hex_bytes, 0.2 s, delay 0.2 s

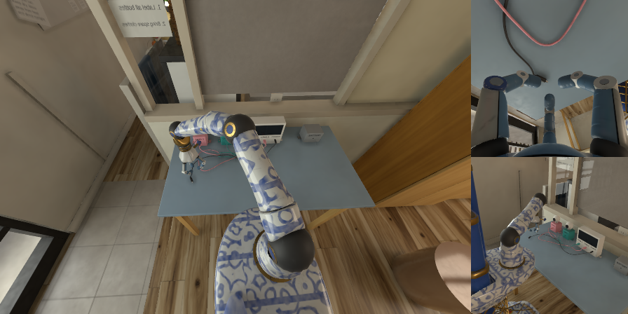R -219 714 450, 10 98 -17, 54 -19 -82, 30, tips 0 -23 133, 20 12 132, -19 11 132. Base. Camera 786, 0 80 60, 100 0 0

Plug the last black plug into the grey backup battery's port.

7B87F08237EA7FD80FCAC800800800800800800800800800800800800
